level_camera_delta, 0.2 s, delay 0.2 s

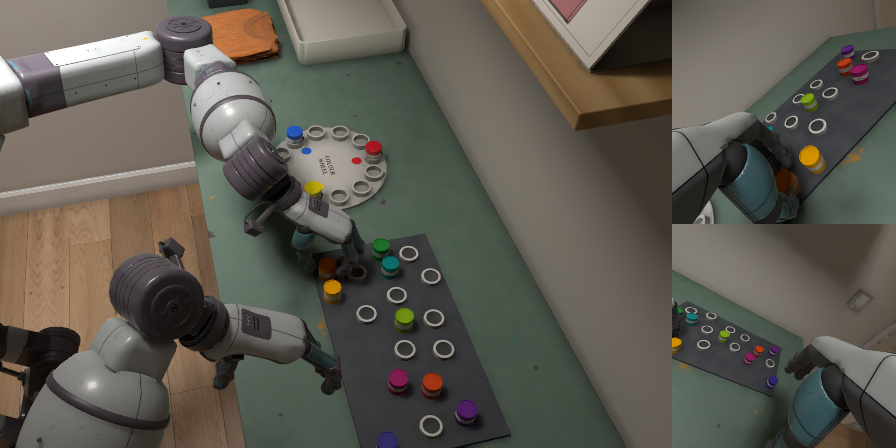R -80 861 495, 0 100 0, 100 0 6, 119, tips 21 -14 152, 30 130 154, 6 130 155. L -14 1044 838, 0 100 1, -100 0 2, 36, tips 22 -30 153, 34 -86 154, 9 -85 154. Base. Camera 1088, 0 74 67, 100 0 0

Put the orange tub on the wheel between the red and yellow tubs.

R500500500 L500503500500500500475t500490499i500507500m500507500 B500500500
